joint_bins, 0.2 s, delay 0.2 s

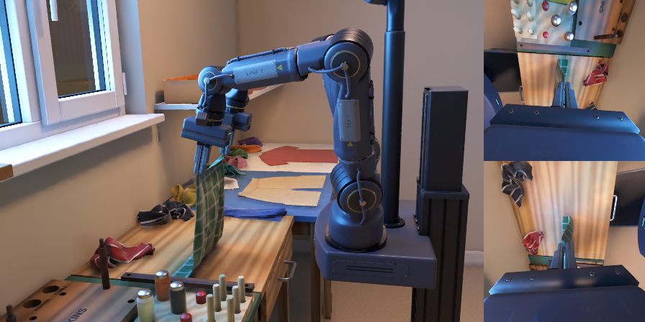R joints -56 32 -15 82 -17 71 -44, 437 51 1069, 24 0 -97, -97 0 -24, 3. L joints 15 3 20 99 -24 67 -80, 437 271 1068, 24 0 -97, 97 0 24, 2. Torso joints 466. Base. Camera 41 1355 1353, 25 -94 -23, -97 -25 -4

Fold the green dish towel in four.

126 125 130 139 132 126 132 13 130 121 126 139 132 127 125 12 128 128 128 128
